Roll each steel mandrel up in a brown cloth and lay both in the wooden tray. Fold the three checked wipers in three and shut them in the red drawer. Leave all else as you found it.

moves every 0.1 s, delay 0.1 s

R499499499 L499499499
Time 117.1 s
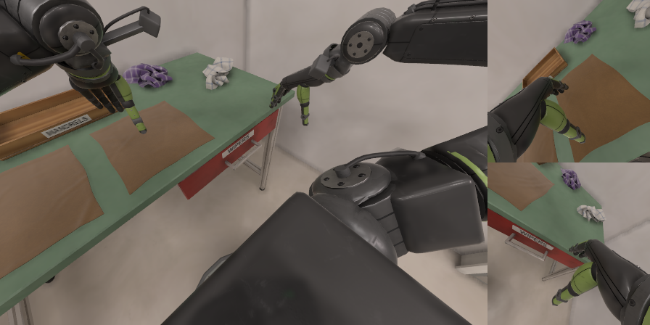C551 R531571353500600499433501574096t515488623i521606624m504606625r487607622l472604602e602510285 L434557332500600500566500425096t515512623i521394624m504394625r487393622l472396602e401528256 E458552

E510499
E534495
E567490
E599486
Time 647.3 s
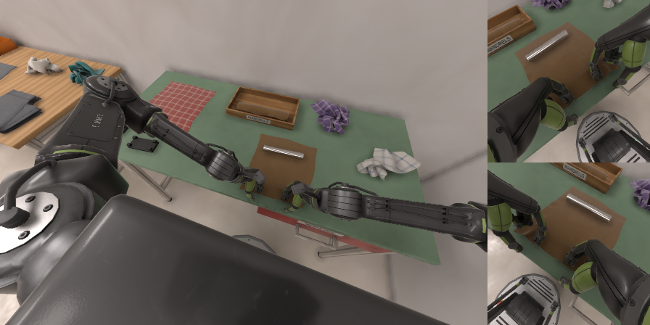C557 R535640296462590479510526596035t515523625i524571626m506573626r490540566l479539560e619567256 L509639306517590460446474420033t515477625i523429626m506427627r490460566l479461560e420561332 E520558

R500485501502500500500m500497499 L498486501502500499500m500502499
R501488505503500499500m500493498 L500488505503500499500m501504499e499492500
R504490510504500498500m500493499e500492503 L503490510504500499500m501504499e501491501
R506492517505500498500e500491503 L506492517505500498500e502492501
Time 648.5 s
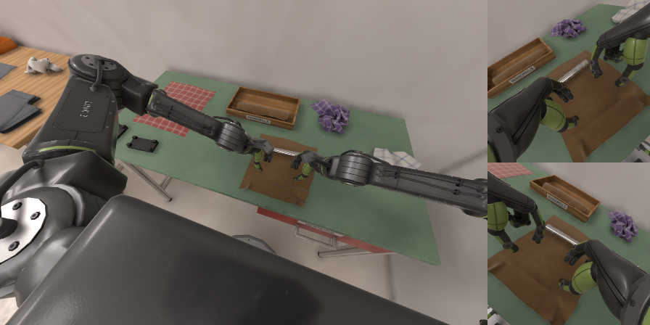C557 R545630324468595496511508599037t515521625i524573625m506573626r490540566l479539560e619558259 L518629332523595476445492417037t515479625i523427626m507427626r490460566l479461560e423552333 E520558

R510499527505501498500 L509500526505499498500
R509500524504501498500 L508501524505499498500
R509500523505500499500e493499508 L508500522505500498500
R508503522504500499500 L507503521504500499500
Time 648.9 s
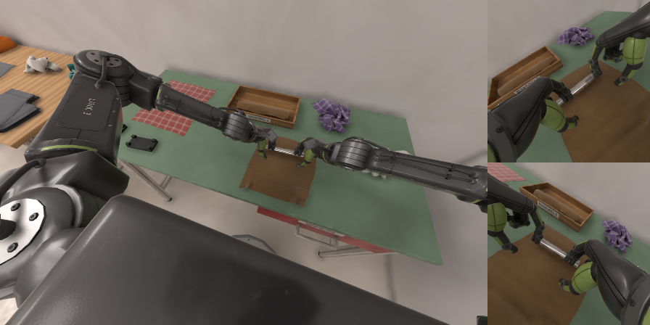C557 R550628336471596503511500599037t515521625i524573625m506573626r490540566l479539560e617557263 L522628345525595484446500416037t515479625i523427626m507427626r490460566l479461560e426551334 E520558

R507503521504500499500 L507504520503500499500
R506504518504500499500 L506505517503500499500
R506502514503500499500 L504502514503500498500
R503501508 L502500507502500499500
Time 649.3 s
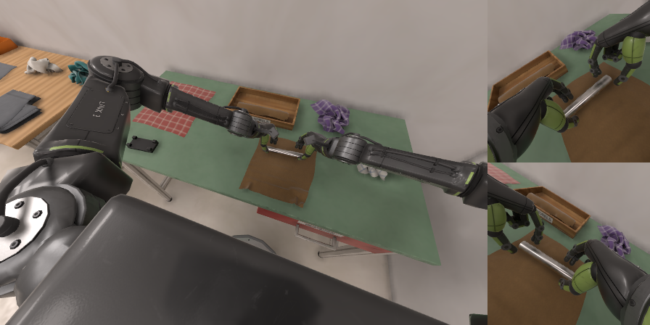C557 R553632346472596508511495599037t515521625i524573625m506573626r490540566l479539560e614560265 L526631354527596488445505416037t515479625i523427626m507427626r490460566l479461560e429554334 E520558

hold
hold
L500499499
L500500499
R500502499 L500502499
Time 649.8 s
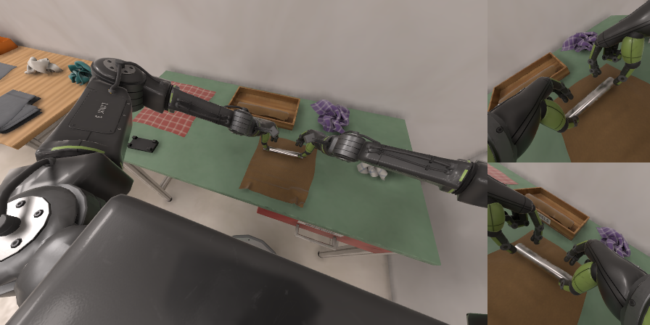C557 R554633348472596509511493599037t515521625i524573625m506573626r490540566l479539560e614560267 L526632356527596490445507417037t515479625i523427626m507427626r490460566l479461560e430554335 E520558

R500505499 L500504499
R500506499 L500506499
R500507499 L499507499
R499508499 L499508499
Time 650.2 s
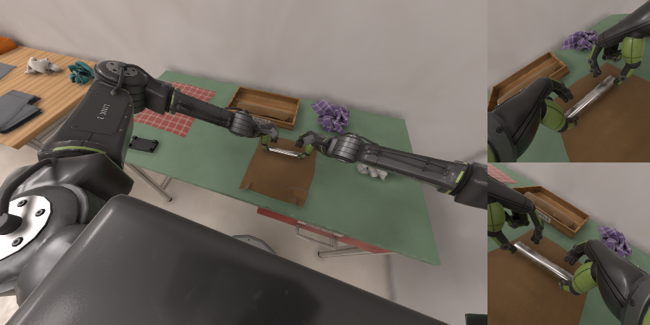C557 R554635348472596509511493599037t515521625i524573625m506573626r490540566l479539560e613561266 L527634356527596490445507417037t515479625i523427626m507427626r490460566l479461560e430556335 E520558

R499508499 L500508499
R500507499 L500508498
R500507498 L499507499
R500506499 L499506499
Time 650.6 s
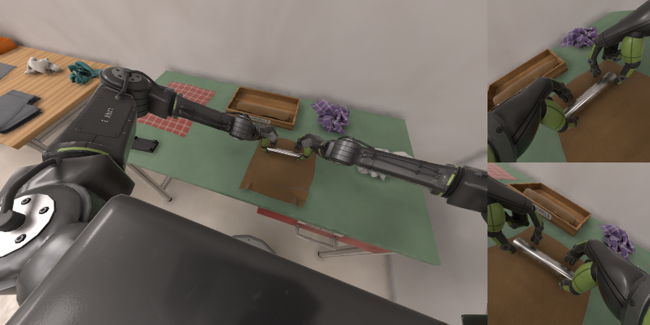C557 R554638348472596509511494599037t515521625i524573625m506573626r490540566l479539560e613564267 L527638356527596490445507417037t515479625i523427626m507427626r490460566l479461560e431559334 E520558

R500505499 L500505499
R500503499 L500503499
hold
hold
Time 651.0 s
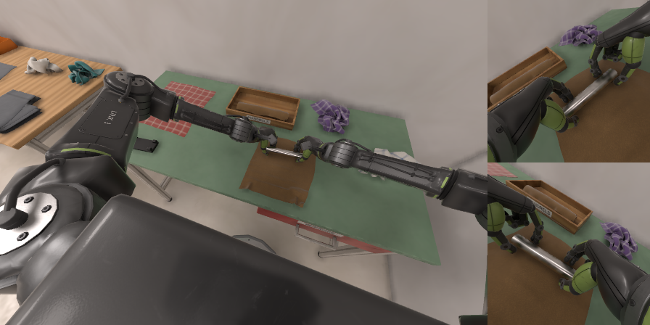C557 R554641348472596509511494599037t515521625i524573625m506573626r490540566l479539560e612566267 L527640356528596490445507417037t515479625i523427626m507427626r490460566l479461560e431561334 E520558

hold
R498498496 L499499497
R497498493 L498499495
R498499492e501500498 L498499494e499499500
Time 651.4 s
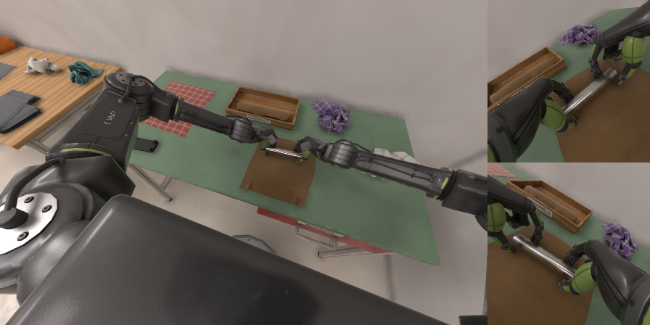C557 R553641347472596509511493599037t515521625i524573625m506573626r490540566l479539560e612566266 L526640356528596490445507417037t515479625i523427626m507427626r490460566l479461560e431561334 E520558

R497499491e501500498 L498499492e500499500
R496499490e502501498 L497499492e500500499
R496500489e501502497 L497499491i500502500
R496500489e502501497 L497500491i500503499
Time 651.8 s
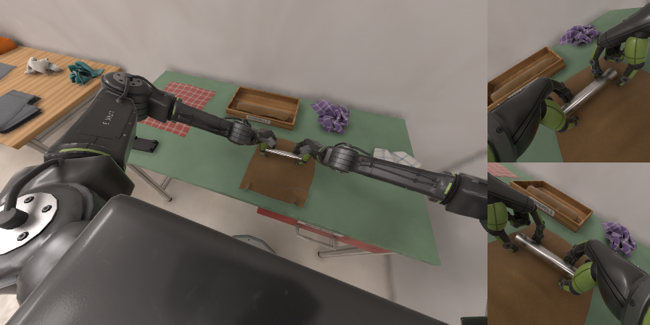C557 R552641344472596510511493599038t515521625i524574625m506573626r490540566l479539560e613566265 L525640353528596490445507417038t515479625i523426626m507427626r490460566l479461560e430561334 E520558

R496499489i500499500 L497499491
R496499489 L496499490i501500500
R496500488 L496499489
R496500488 L496499488
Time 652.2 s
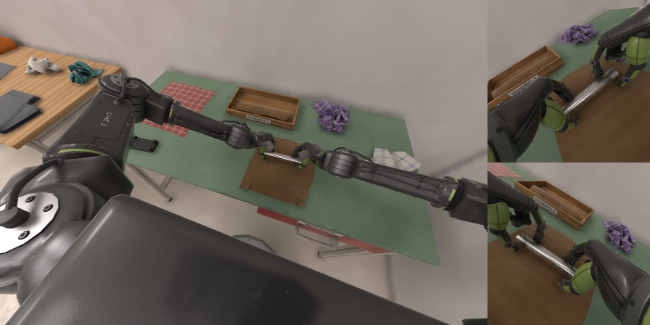C557 R551641340472596510511493599038t515521625i524574625m506573626r490540566l479539560e615567263 L524640349528596490445507416037t515479625i524427625m507427626r490460566l479461560e428562333 E520558

R496499488i500498500 L496499488i499500500
R496499488 L496499488
R495500487 L496499488
R495500487 L496499487i500501500
